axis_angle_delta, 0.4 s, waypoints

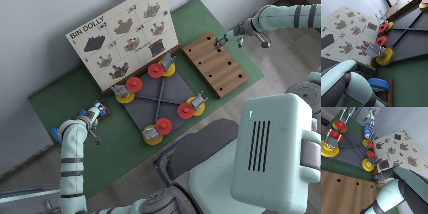R 382 -327 188, 0 0 -100, 58 82 0, 81, tips 13 -11 103, 21 89 104, 6 89 105. L 447 280 115, 0 0 -100, -66 75 0, 81, tips 13 10 103, 20 -88 105, 6 -90 105. Base. Camera 125 196 1089, 22 -15 -96, -57 -82 0

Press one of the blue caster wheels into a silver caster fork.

right position: 0.0 0.0 0.0; gripper: 8.0; thumb: 0.0 0.0 0.0; index: 0.0 0.0 0.0; middle: 0.0 0.0 0.0
left position: 3.8 7.0 -0.2; rotation: 0.00 -0.01 1.00 28.7; thumb: 0.0 0.0 0.0; index: 0.0 -0.2 0.0; middle: 0.0 0.0 0.0
base: 0.0 0.0 0.0
